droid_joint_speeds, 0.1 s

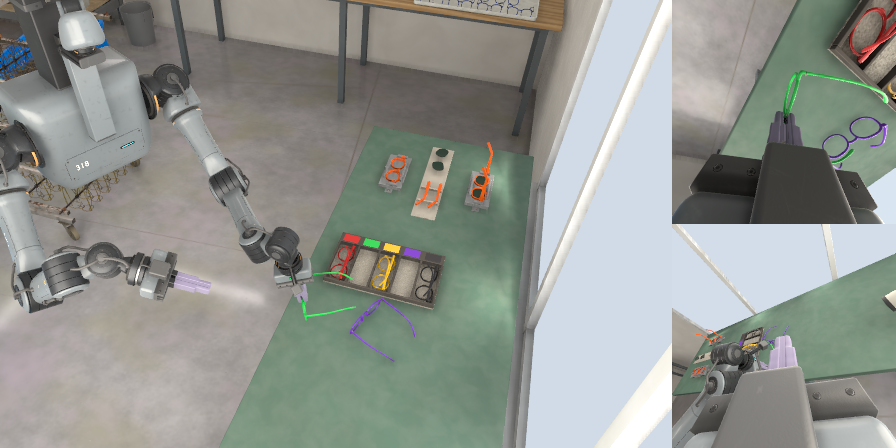R joints 44 14 -6 98 -68 -37 76, 671 -95 335, 72 62 -31, 53 -79 -31, 0. L joints 48 -1 -28 58 45 -102 115, 666 182 62, 13 16 -98, 65 73 21, 4. Torso joints 370. Base. Camera 1397 -456 1262, -50 52 -69, 71 70 2

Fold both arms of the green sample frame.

[0.00, 0.01, 0.00, 0.01, -0.01, 0.00, 0.01, 1.00, -0.11, 0.20, -0.50, 0.46, 0.05, 0.17, -0.03, 1.00, 0.000, 0.000, 0.000, 0.00]
